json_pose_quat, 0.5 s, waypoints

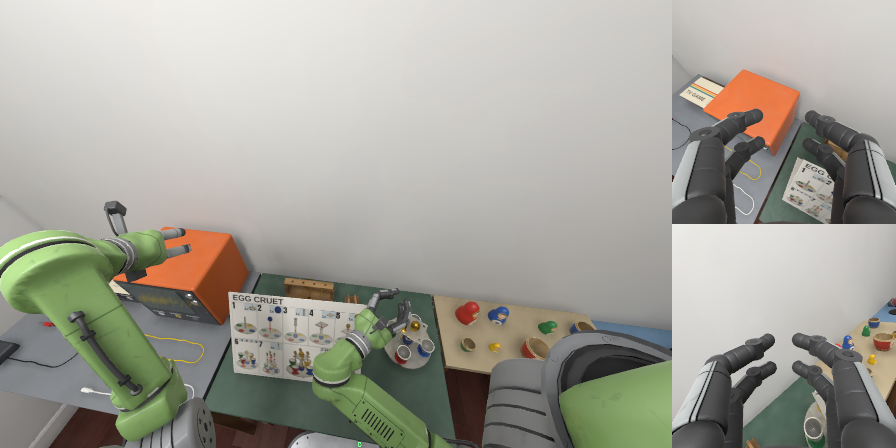R 385 -227 1111, 58 -81 -6, -80 -56 -24, 19, tips 18 -17 147, 18 17 146, -18 17 147, -18 -17 146. L 506 318 1303, 76 12 -64, 15 -99 0, 46, tips 18 31 146, 18 -32 146, -18 -31 147, -18 31 146. Base. Camera 113 -13 1686, 72 -11 -69, -16 -99 0
{"right": {"position": [0.385, -0.227, 1.111], "rotation": [0.236, 0.603, -0.408, 0.644], "gripper": 0.019, "thumb": [0.018, -0.017, 0.147], "index": [0.018, 0.017, 0.146], "middle": [-0.018, 0.017, 0.147], "ring": [-0.018, -0.017, 0.146]}, "left": {"position": [0.506, 0.318, 1.303], "rotation": [0.033, -0.904, -0.069, -0.421], "gripper": 0.046, "thumb": [0.018, 0.031, 0.146], "index": [0.018, -0.032, 0.146], "middle": [-0.018, -0.031, 0.147], "ring": [-0.018, 0.031, 0.146]}, "base": [0.000, 0.000, 0.000]}

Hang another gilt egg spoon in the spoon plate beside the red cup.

{"right": {"position": [0.426, -0.171, 1.151], "rotation": [0.072, 0.552, -0.651, 0.517], "thumb": [0.018, -0.018, 0.147], "index": [0.018, 0.017, 0.147]}, "left": {"position": [0.507, 0.319, 1.302]}}
